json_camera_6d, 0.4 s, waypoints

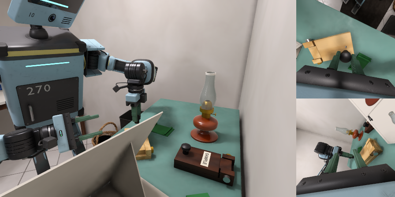R -172 88 557, 88 -18 43, 25 96 -11, 44. L -51 83 749, 1 94 34, 30 -33 90, 32. Base. Camera 1283, -1 -94 -33
{"right": {"position": [-0.172, 0.088, 0.557], "rotation": [0.394, -0.209, -0.895, 0.253, 0.961, -0.113], "gripper": 0.044}, "left": {"position": [-0.051, 0.083, 0.749], "rotation": [-0.953, -0.093, 0.287, 0.301, -0.325, 0.896], "gripper": 0.032}, "base": [0.000, 0.000, 0.000]}

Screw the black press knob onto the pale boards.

{"right": {"position": [-0.172, 0.088, 0.558], "rotation": [0.394, -0.209, -0.895, 0.253, 0.961, -0.113], "gripper": 0.044}, "left": {"position": [-0.053, 0.087, 0.750], "rotation": [-0.954, -0.089, 0.288, 0.301, -0.323, 0.897], "gripper": 0.000}, "base": [0.000, 0.000, 0.000]}
